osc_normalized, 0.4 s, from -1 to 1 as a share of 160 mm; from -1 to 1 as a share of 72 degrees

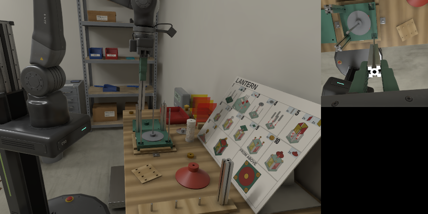R 470 -18 282, -4 -2 -100, 42 -91 0, 20. Base. Camera 688 -660 406, -22 92 -32, 97 24 3

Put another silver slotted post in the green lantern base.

[0.010, 0.010, -0.096, 0.000, 0.000, 0.000, 0.81, 0.000, 0.000, 0.000]
